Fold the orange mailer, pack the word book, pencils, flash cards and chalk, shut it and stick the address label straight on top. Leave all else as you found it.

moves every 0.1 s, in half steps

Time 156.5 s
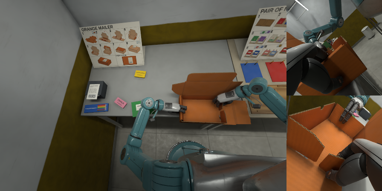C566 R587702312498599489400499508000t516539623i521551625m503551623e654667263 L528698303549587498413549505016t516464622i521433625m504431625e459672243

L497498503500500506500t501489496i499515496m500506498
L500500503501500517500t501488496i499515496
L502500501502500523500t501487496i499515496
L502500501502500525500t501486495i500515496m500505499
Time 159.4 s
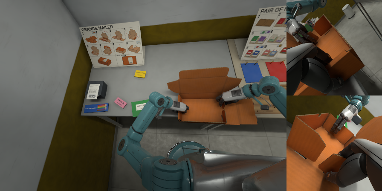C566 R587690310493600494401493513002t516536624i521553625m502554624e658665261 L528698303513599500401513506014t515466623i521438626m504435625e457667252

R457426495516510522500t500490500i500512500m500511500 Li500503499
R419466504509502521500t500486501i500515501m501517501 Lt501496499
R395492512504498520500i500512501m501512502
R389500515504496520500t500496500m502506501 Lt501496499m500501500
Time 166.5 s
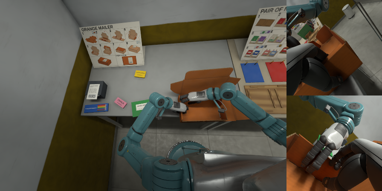C566 R537688314462593504408462510029t516524624i521568625m504568625e630671268 L528699303514599500401514506007t515462623i521440625m504438625e457667251

R502518501i500502500
R500516500
Rm500501501
R500512500 Lt500496499
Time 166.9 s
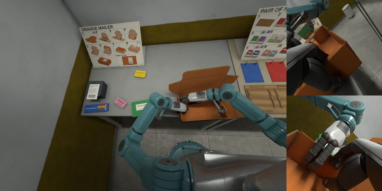C566 R537690314462592505408461510031t516524624i521570625m504570625e630672267 L528699303514599500401514506008t515463623i521441625m504438625e457667251

R500508500 Lt500497499
Ri500499500 Li500502500
Lt500495499m500501500
R500484500 Lt501484494i500508497m501504498
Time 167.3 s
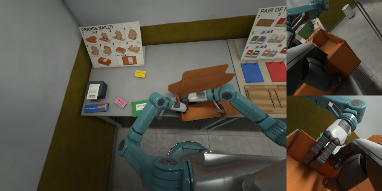C566 R537691314462592504408462510030t516524624i521569625m504569626e630672267 L528699303514599500401514506008t516463623i521440626m504439625e457667251

R504462498 Lt503473487i499517493m501508496
R514452496 Lt504467482i499523490m501510496
R525456490e528488511 Lm500508497
R520472489e528488508 L500500500500502500500t504470484i501524490
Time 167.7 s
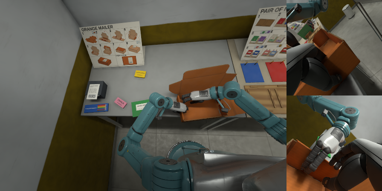C566 R540683313463593504408462510031t516524624i521569625m504570626e633670269 L528699303514599500401514506002t515458622i516440625m504441624e457668251

R511488494m500499500 L500500500500506500500t505470483
L499500502500510500500i504524489
L499500502500510500500
L502500501500510500500
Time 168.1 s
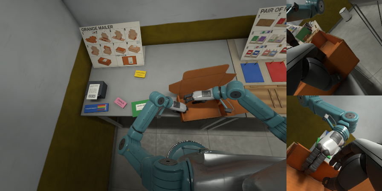C566 R541681312463593504408462510030t516524624i521569625m504569626e635669270 L528699303514599499402514511002t517458622i519440626m504442624e458667253

L500500500499510502500t502474486i500522490m500506497
L500500500499508502500t500487495i500510497m500503499
Lt501500500i501500500m500500499
Lt501501500i503499500m500499500
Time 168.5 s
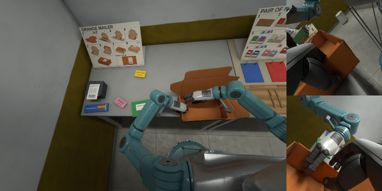C566 R541681312463593504408462510030t516524624i521569625m504569626e635669270 L528699303514599498402514517004t516459623i518439626m504441624e459667255

Lt500501500i501498500m500498500
Lt500501500i500498500m500498500
Lt500503500i500497500m500497500
Lm500497500
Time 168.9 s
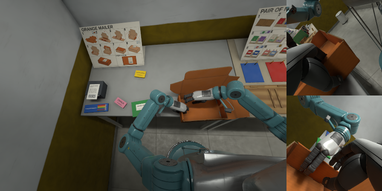C566 R541681312463593504408462510030t516524624i521569625m504569626e635669270 L528699303513599498402514516009t516462623i519436626m504438624e459667255

Lm500499500
Lt500505501i501500500m500500501
Lt499505501i502501500
Lt499505501m500500501
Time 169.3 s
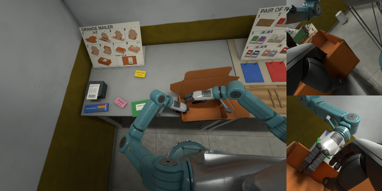C566 R541681312462593504408462510030t516524624i521569625m504569626e635669270 L528699303513599498402514516015t516466623i520435626m504437625e459667255

Lt499503501m500499501
hold
Lt500501500
hold
R511500494500498497500 Lt500504500i500498500m500497500
R545494478500492494500 Lt500507501i500495500m500494500
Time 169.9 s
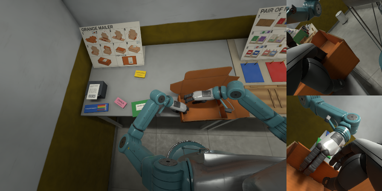C566 R542681312463593504408463510030t516524624i521569625m504569626e636669269 L528699303513599498402514516020t515470624i521435626m504436626e459667255

R578490462501488490500 Lt500504501i500497500m500497500
R593490454499486489500 Lt500507500i500493500m500493500
R592494452498484487500 Lt500502500i500498500m500498500
R586504455499486489500 Lt500506500i500494500m500493500
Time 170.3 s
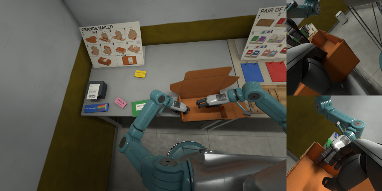C566 R560679303470595501405470501030t516524624i521569625m504569626e651666266 L528699303514599498402514516033t515477625i521429626m504429626e459667255

R575520462499488492500 Lt500501500i500499500m500499500
R555540471 L497500500500496500500t500506500i500494500m500494500
R537552479 L496500502502494501500t500502500i500499500m500499500
R529558485498498499500 L495502503502494501500t500507500i500494500m501494500
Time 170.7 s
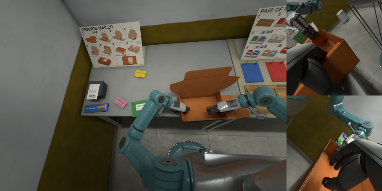C566 R572687296473596500404473496030t516524624i521569625m504569626e661666257 L528699303513599499402513514042t515482625i521424626m504424626e458667254

R523552488 L497502503500494500500t500501500i500499500m501499500
R514532493498500499500 L497502503499494502500t500506500i500494500m500494500
L497500503499494502500t500502500i500498500m500499500
Rt499500501 L495500503500494500500t500507500i500493500m500494500
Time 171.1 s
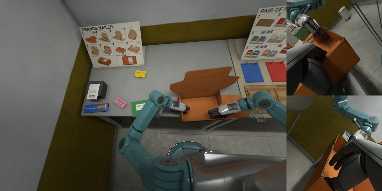C566 R576694295474597499404474496030t516524624i521569625m504569626e663667253 L527699304512599499401513510051t515486625i521420626m504420626e458667253

L495502503500494500500t500502500i500499500m500498500
L496502505502494501500t500507499i500494499m500493499
L496500505502494501500t500503499i500497499m500497499
L496500502499494502500t500508500i500492500m500492500
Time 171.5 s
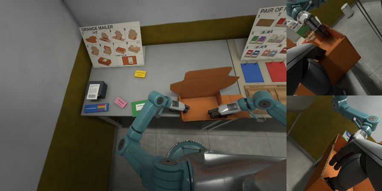C566 R576694295474597499404474496030t515524625i521569625m504569626e663667253 L526699304512599500401512506062t515492624i521415625m504414625e457667252

L496500502499494502500t500503500i500497500m500498500
L497502503500494500500t500507500i500493500m500493500
L496502505500494500500t501503500i500497500m500497500
L495502503500494503500t501508500i500492500m500492500
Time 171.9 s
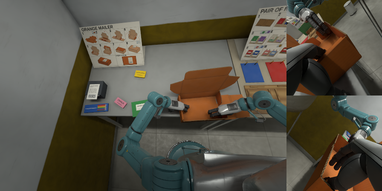C566 R576694295474597499404474496030t515524625i521569625m504569626e663667253 L525700305512599500401512501075t515498624i521408626m504408625e457667251

L495500503500494503500t500503500i500498500m500497500
L496500502500494500500t500507500i500494500m500493500
L497500503500494500500t500503500i500497500m500496500
L497500503t500508499i500492499m500492500
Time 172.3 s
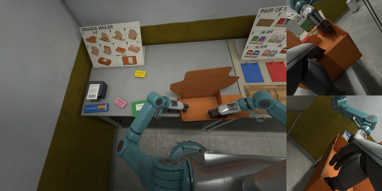C566 R576694295474597499404474496030t515524625i521569625m504569626e663667253 L524700306511599500401511497089t515505624i521401626m504401625e456666251

L496500505500498500500t500503500i500497500m500497500
L496502505t500507498i500493498m500493499
L496502505t500502500i500499500m500497500
L496502505t500507497i500493497m500493498
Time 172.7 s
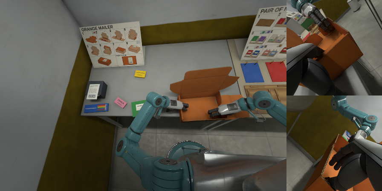C566 R576694295474597499404474496030t515524625i521569625m504569626e663667253 L524700306511599500401511496096t515511623i521396625m504395625e456666251

L496502505t500501500i500497499m500499500
L496500505t500505497i500491495m500494497
L498500506t500509495i500486490m500490494
L496502507t501514492i500481485m500485490
